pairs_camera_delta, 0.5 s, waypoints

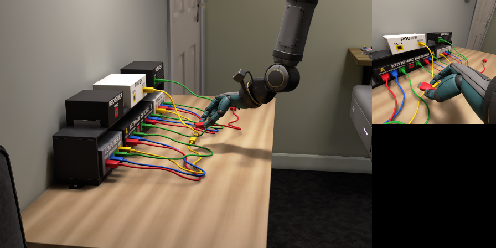R 47 -4 1236, -68 73 1, -30 -28 91, 8, tips 14 25 104, 13 54 105, 6 37 54. Base. Camera 1165, -1 -96 -28

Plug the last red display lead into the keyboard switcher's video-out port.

position x=-53 y=+0 z=+15 rotation rx=+0.8 ry=+22.8 rz=+6.4 grip=-8 thumb thumb_x=+1 thumb_y=+13 thumb_z=-4 index index_x=+2 index_y=-12 index_z=-4 middle middle_x=+0 middle_y=-1 middle_z=+0 | base forward=+0 left=+0 turn_left=+0.0
